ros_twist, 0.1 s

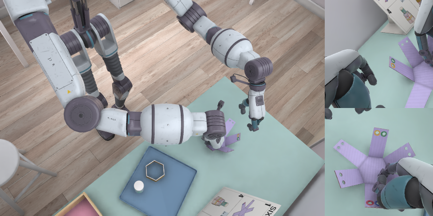R 686 70 857, -57 -3 -82, 79 24 -56, 0, tips 45 96 117, 40 135 150, 7 50 80. L 773 267 883, -1 -2 -100, -89 45 0, 29, tips 24 -24 133, 24 -93 135, 9 -54 93. Base. Camera 853 -399 1932, -31 35 -88, 68 73 6

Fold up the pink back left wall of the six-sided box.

right_twist: {linear: {x: 0.000, y: 0.000, z: 0.000}, angular: {x: 0.00, y: 0.00, z: 0.00}}
right_gripper: {position: 0.000}
right_thumb: {thumb_x: 0.000, thumb_y: 0.000, thumb_z: 0.000}
right_index: {index_x: 0.000, index_y: 0.000, index_z: 0.000}
right_middle: {middle_x: 0.000, middle_y: 0.000, middle_z: 0.000}
left_twist: {linear: {x: -0.054, y: 0.016, z: -0.122}, angular: {x: 0.28, y: -0.24, z: 0.57}}
left_gripper: {position: 0.028}
left_thumb: {thumb_x: 0.000, thumb_y: 0.000, thumb_z: 0.000}
left_index: {index_x: 0.000, index_y: 0.000, index_z: 0.000}
left_middle: {middle_x: 0.000, middle_y: 0.000, middle_z: 0.000}
cmd_vel: {linear: {x: 0.000, y: 0.000}, angular: {z: 0.00}}
